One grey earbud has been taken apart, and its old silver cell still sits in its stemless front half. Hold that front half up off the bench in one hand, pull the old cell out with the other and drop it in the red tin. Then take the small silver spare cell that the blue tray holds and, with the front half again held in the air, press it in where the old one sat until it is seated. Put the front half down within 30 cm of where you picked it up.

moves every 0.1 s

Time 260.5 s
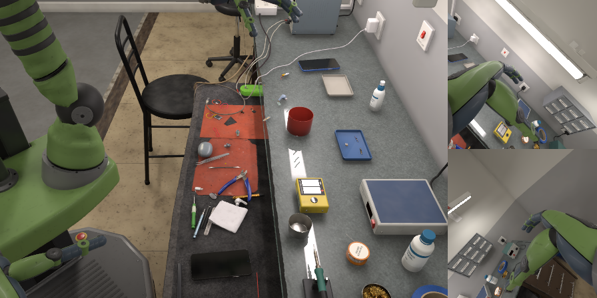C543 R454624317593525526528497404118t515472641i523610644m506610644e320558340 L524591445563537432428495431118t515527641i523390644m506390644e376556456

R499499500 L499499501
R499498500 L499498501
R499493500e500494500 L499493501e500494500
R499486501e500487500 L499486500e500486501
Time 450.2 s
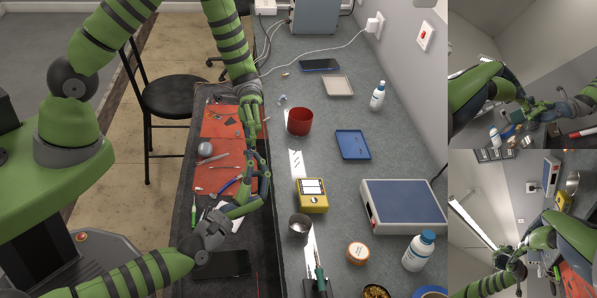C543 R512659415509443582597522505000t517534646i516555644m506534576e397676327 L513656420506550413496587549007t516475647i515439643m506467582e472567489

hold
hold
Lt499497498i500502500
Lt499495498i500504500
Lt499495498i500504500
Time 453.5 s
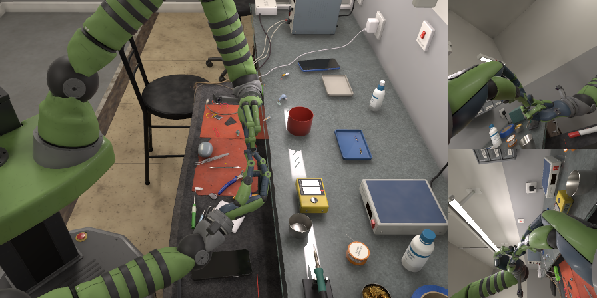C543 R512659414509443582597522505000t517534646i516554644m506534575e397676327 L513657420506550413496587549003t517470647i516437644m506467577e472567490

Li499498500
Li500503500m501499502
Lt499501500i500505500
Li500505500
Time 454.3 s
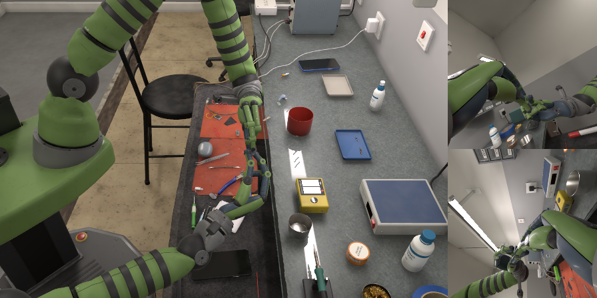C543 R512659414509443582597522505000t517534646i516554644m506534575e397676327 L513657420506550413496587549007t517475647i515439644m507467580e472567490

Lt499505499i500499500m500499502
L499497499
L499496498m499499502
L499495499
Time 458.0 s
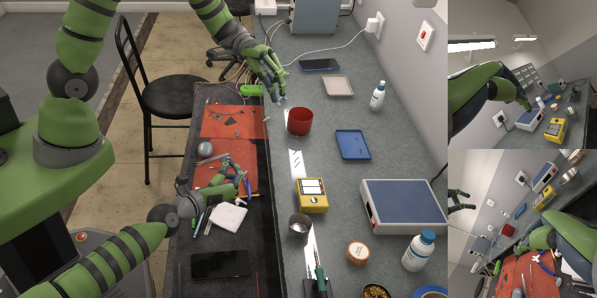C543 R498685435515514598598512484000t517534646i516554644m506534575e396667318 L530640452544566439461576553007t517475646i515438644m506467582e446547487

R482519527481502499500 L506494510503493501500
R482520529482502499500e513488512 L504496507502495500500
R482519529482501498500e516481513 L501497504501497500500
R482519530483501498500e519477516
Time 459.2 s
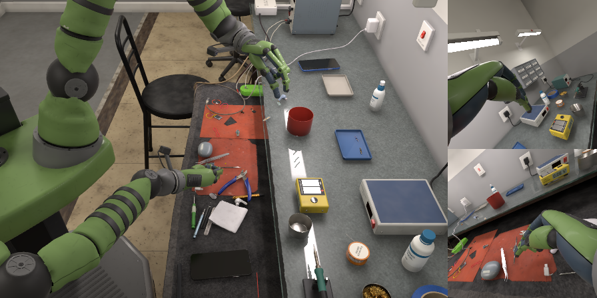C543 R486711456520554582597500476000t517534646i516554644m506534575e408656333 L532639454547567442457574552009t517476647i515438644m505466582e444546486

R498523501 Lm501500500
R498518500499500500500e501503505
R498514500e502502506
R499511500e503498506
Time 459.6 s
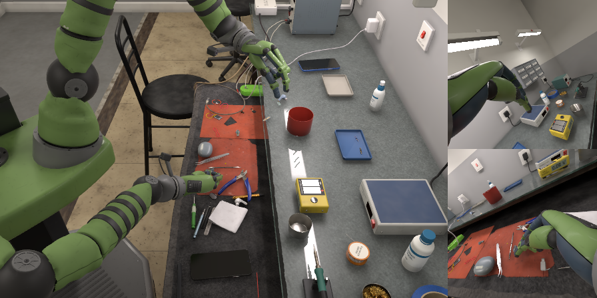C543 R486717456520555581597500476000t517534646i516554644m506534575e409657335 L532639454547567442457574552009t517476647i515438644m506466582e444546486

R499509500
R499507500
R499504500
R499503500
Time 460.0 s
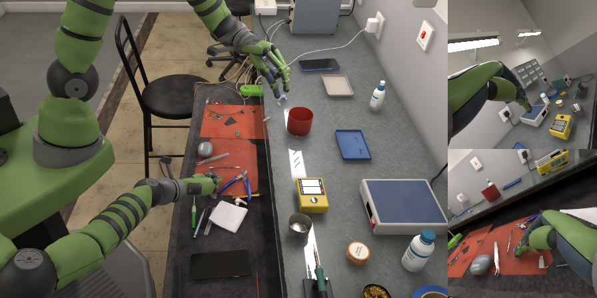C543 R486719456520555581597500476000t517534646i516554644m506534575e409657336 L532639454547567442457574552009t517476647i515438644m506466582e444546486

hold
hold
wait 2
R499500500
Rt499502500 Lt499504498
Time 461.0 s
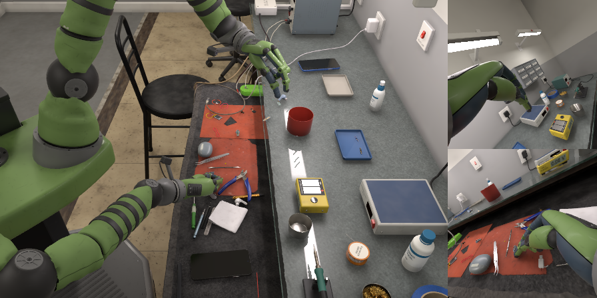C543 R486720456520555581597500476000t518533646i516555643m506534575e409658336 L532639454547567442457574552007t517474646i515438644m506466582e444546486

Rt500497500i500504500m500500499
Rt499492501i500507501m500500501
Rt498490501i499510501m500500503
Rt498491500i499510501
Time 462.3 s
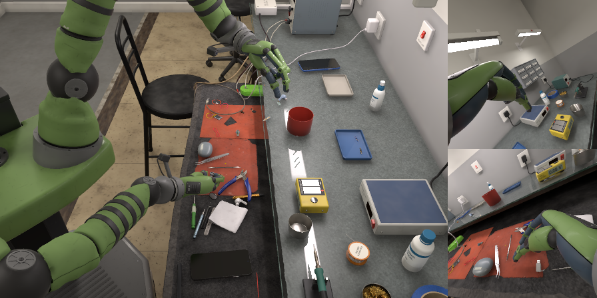C543 R485713452520555581597500476011t516522647i515565643m506532579e409651332 L532639454547567442457574552007t517474646i515438644m505466583e444546486

R501451475 Lt499506499m501500500
R501449475i500505500
R501450475e493455479 Le501500500
R501456479e493462483
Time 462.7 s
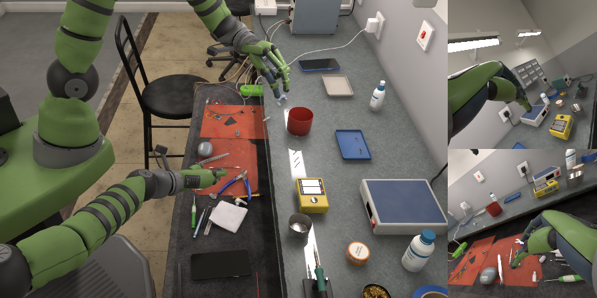C543 R486700445520555581597500476028t516510646i515574644m506533580e408637325 L532639454547567442457574552008t517476647i515438644m506467582e444546486

R501465483e493469487
R500474488e495475492
R500482491m500501501
R499487495
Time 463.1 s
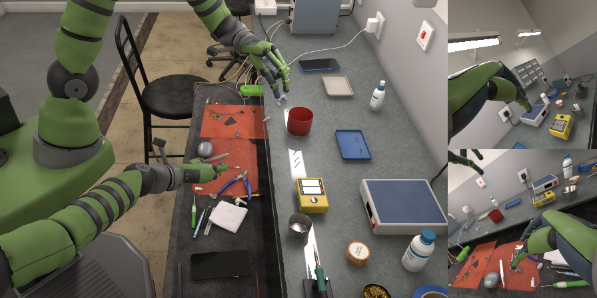C543 R487689440520555581597500476029t516509646i515574644m506533580e406628322 L532639454547567442457574552008t517476647i515438644m506467582e444546486

R499493497 L499498500
hold
hold
hold
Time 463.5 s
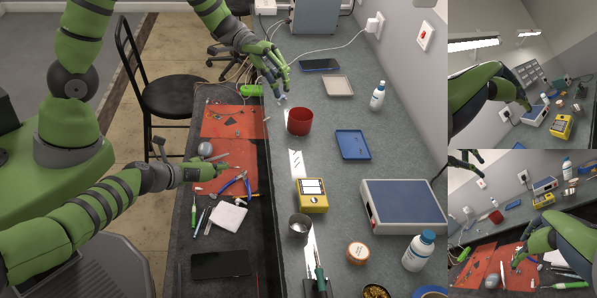C543 R487687439520555581597500476030t516509646i515574644m506533581e405627321 L532639454547567442457574552008t517476647i515438644m506467582e444546486

hold
Lm500499501
hold
hold
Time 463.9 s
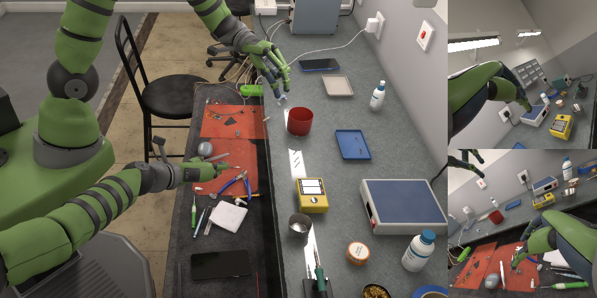C543 R487687439520555581597500476030t516509646i515574644m506533581e405627321 L532639454547567442457574552008t517476647i515438644m506466583e444546486

hold
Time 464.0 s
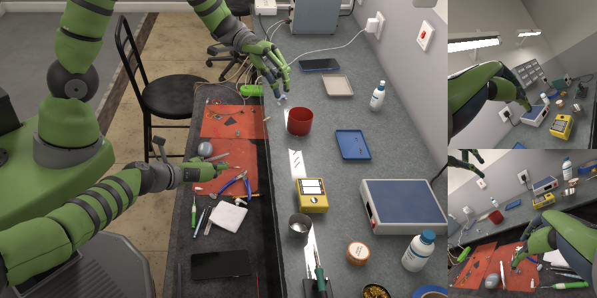C543 R487687439520555581597500476030t516509646i515574644m506533581e405627321 L532639454547567442457574552009t517476647i515438644m506466583e444546486

hold
hold
hold
hold
hold
hold
hold
hold
hold
hold
Lt499505498
hold
hold
hold
hold
hold
hold
hold
hold
hold
hold
hold
hold
hold
hold
hold
hold
Lt498506499
hold
hold
hold
hold
hold
hold
Lt499504498
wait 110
done
